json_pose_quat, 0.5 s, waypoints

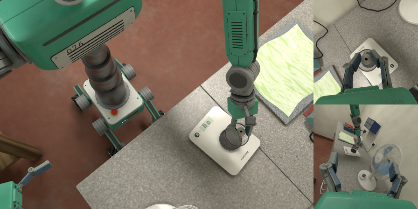R 432 -323 1197, 36 93 -7, 88 -32 35, 116. L 608 194 1051, 56 -21 -80, -35 -94 0, 25. Camera 598 -127 1917, -25 18 -95, 60 80 0
{"right": {"position": [0.432, -0.323, 1.197], "rotation": [0.279, -0.520, -0.514, -0.622], "gripper": 0.116}, "left": {"position": [0.608, 0.194, 1.051], "rotation": [0.056, 0.934, -0.170, 0.308], "gripper": 0.025}}

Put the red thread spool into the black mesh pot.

{"right": {"position": [0.433, -0.324, 1.197]}, "left": {"position": [0.607, 0.199, 1.049], "rotation": [0.054, 0.936, -0.169, 0.303], "gripper": 0.000}}
